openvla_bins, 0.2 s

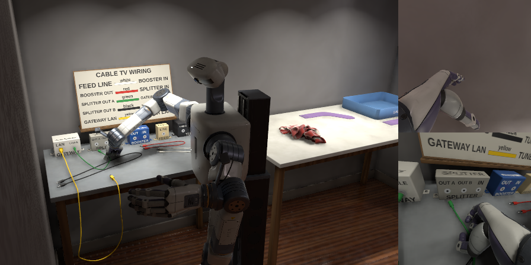R -502 136 2029, -45 81 37, 13 -35 93, 15, tips 17 26 107, 17 68 108, 6 44 73, -10 41 64, -22 40 58. L -131 136 944, -88 -18 43, 46 -23 86, 96, tips 15 12 123, 21 -106 124, 4 -106 125, -13 -107 122, -28 -104 102. Base. Camera 849, 0 -93 -36

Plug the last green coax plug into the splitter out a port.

128 128 128 128 128 128 40 128 128 128 128 128 128 128 128 128 128 127 129 128 128 128 128 128 128 128 128 128 255 128 128 128 128 128 128 128 128 128 128 128 128 128 128 128 128 128 128
